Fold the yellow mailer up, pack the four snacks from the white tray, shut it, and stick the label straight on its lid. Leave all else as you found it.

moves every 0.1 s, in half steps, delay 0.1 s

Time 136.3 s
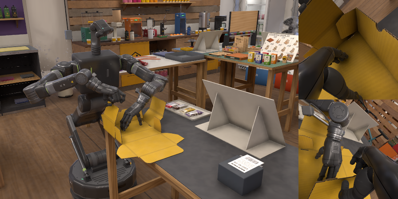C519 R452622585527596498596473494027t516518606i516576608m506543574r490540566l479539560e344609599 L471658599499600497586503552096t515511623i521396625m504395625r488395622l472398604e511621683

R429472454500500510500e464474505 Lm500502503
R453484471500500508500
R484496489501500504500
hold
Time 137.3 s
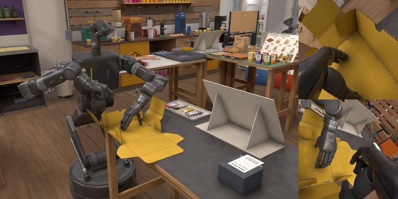C519 R439618578521598498598479494030t516516609i516579612m506543577r490540567l479539560e338604600 L471658599498600497586503552096t515511623i521396625m504395625r488395622l472398604e512621684

Rt499477508i504517506m498559537r498554549l493541546
Rt498486502i504507501m499552517r499563526l491564527
Ri502504500m500525502l492552505
Rt499497499m500509499r500517498l500523495
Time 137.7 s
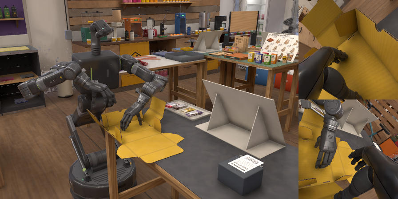C519 R439618578520598498598479494095t516490624i520603625m504597626r488588624l473576610e338604600 L471658599498600497586503551096t515511623i521396625m504395625r488395622l472398604e512621684

Rr500506499l501508496 Lm499503501
Rl501505497
Rt500504501i500497501m500498500r499500500l500501500
R505502493498496502500t500512501i500489501m500492500r500493500l500491504
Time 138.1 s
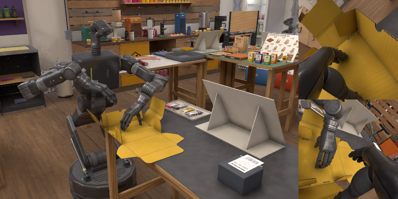C519 R439618578521598498598479494096t515488623i521606624m504606625r488607622l472600604e338604600 L471658599498600497586503551096t515511623i521396625m504395625r488395622l472398604e512621683

R513502486497490504500t500517501i500485501m500488500r500488500
R517500483495484505500t500514501i500488500m500488500r500489500l500492503
R516500483495484505500t499513500i500489500m500488500r500489500l500491502 Lm500503503
R516500483495484505500t500512500i500488500m500488500r500489500l500487501
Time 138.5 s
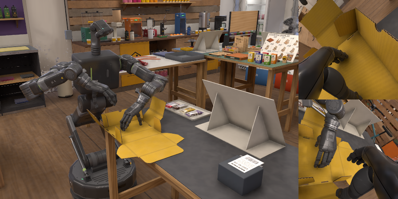C519 R441618576519598498598481500074t515504624i521591625m504594625r488596622l472591608e342604599 L471658599499600497586503551096t515511623i521396625m504395624r488395622l472398604e512621683

R516502483495484505500t500511500i500488500m500488500r500489500l500487500
R516502483495484505500t500510500i500488500m500488500r500489500l500490500
R516500483495484505500t500508500i500495500m500489500r500488500l500496500
R516500483493484507500t500502500i500495500m500495500r500493500l500498500
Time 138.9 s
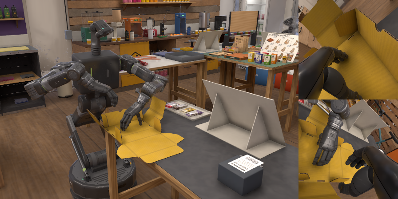C519 R444618573516599496598485512045t515517624i521576626m504579625r488582622l472576609e348603598 L471658599498600497586503551096t515511623i521396625m504395625r488395622l472398604e512621683

R516500483493486507500t500502500m500496500r500495500
R516502483495486505500t500502500i500497500m500499500r500497500
R516500483495484505500t500499500i500499500r500499500
R516502483495484505500t500501500r500499500
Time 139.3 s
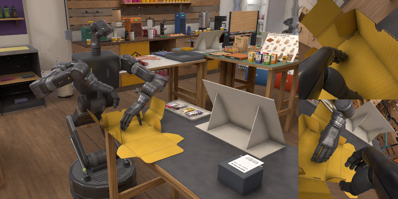C519 R447618569512599493597490524035t515521624i521571626m504572625r488573622l472574609e356601597 L471658599498600497586503551096t515511623i521396625m504395625r488395622l472398604e512621683

R517502483495484505500m500499500
R518506481495484505500
R518508481493484505500
R518514481495486505500
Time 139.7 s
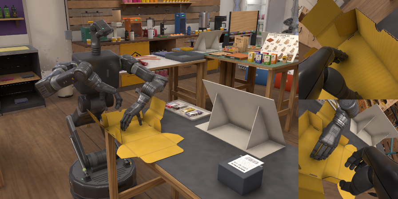C519 R450618566509599491593494535034t515522624i521571626m504571625r488572622l472574609e364599596 L471658598498600497586503551096t515511623i521396625m504395625r488395622l472398604e512621683

R518516481495488505500
R517522483495490505500
R515528485495492503500
R515536487
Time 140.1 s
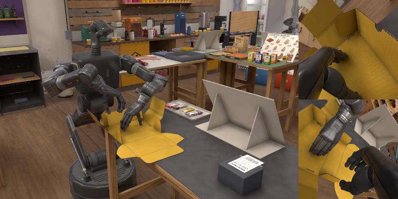C519 R454622562507599488590499544034t515522624i521571626m504571625r488572622l472574609e372598597 L471658598498600497586503551096t515511623i521396625m504395625r488395622l472398604e512621683

R515542487
R517546487
R517548487500500500500
R512550490e511514504
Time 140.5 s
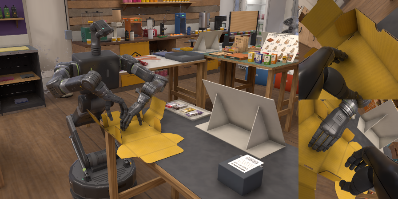C519 R457630559506599487589500545034t515522624i521571626m504571625r488572622l472574609e377601598 L471658598498600497586503551096t515511623i521396625m504395625r488395622l472398604e512621683

R503556494
R500560498
R500560500
R500542500 Lt499495500m499503502
